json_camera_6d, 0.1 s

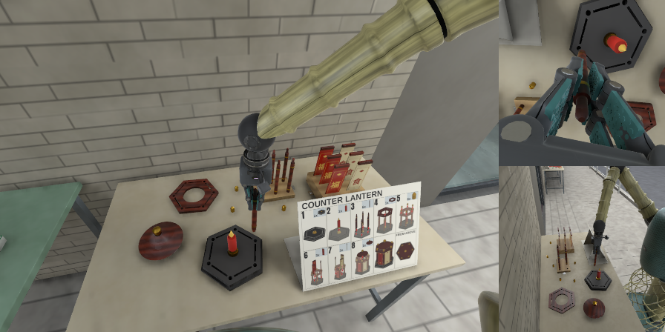R 16 100 641, 0 76 65, -100 -4 4, 11. Base. Head -3 40. Camera 758, 0 -76 -65
{"arm": {"position": [0.016, 0.100, 0.641], "rotation": [-0.052, 0.652, -0.757, -0.999, -0.037, 0.037], "gripper": 0.011}, "base": [0.000, 0.000, 0.000], "head": [-0.052, 0.703]}

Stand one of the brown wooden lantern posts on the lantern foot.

{"arm": {"position": [-0.004, 0.133, 0.600], "rotation": [-0.051, 0.645, -0.762, -0.999, -0.035, 0.037], "gripper": 0.000}, "base": [0.000, 0.000, 0.000], "head": [-0.052, 0.704]}
